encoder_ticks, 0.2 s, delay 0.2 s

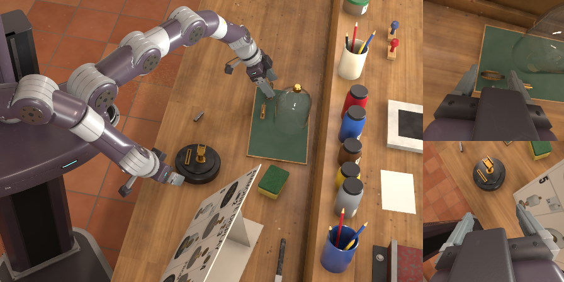R joints -55 30 36 73 56 37 -105, 260 295 173, -24 52 -82, 91 42 0, 94. L joints 101 78 -3 58 -128 -35 89, 40 819 60, 37 44 -82, 77 -64 1, 67. Torso joints 799. Base. Camera 1219 -240 1604, -53 38 -76, 52 85 6
1420,2385,2456,2874,2686,2464,859,94,3197,2930,2018,2708,590,1654,3059,67,799,0,0,2048

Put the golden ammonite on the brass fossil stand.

1420,2385,2456,2874,2687,2464,858,94,3196,2970,2021,2675,603,1662,3044,67,799,0,0,2048
